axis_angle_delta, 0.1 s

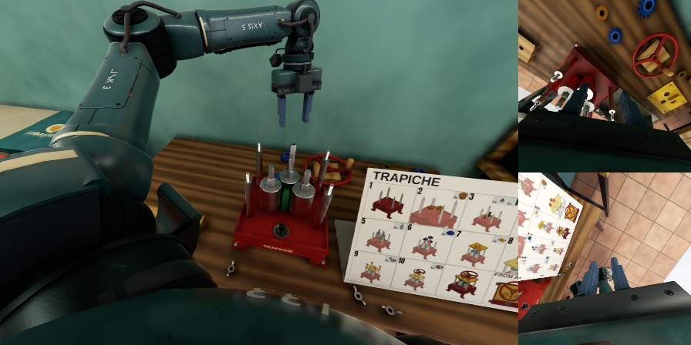R 334 -342 345, 23 -8 -97, -34 -94 0, 24. L 507 299 304, -5 -11 -99, 87 -50 1, 58. Base. Head 42 42. Camera 92 55 542, 55 49 -67, 66 -75 0

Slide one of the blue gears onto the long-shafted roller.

right position: 0.0 0.0 0.0
left position: 3.2 3.4 -2.5; rotation: -0.73 0.42 0.53 1.9
base: 0.0 0.0 0.0
